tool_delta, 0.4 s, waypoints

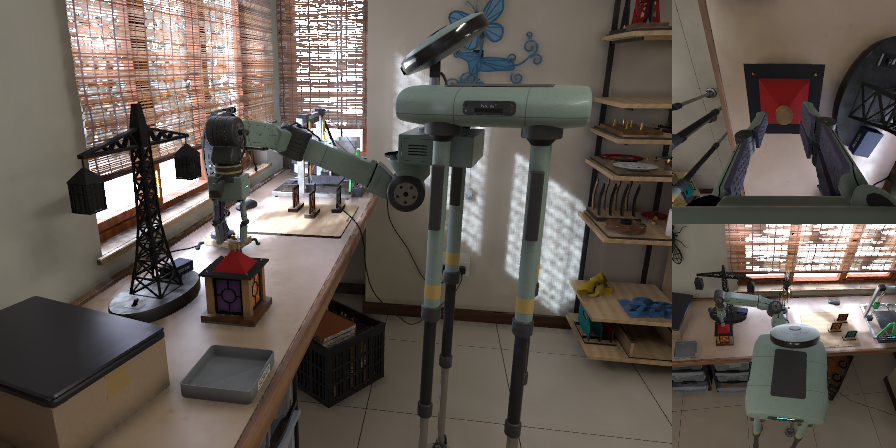R -250 385 1201, 0 100 0, -98 0 20, 42. Base. Camera 1370, 0 29 96, 100 1 0

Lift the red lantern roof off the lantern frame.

R501500520500500500500 B500500500
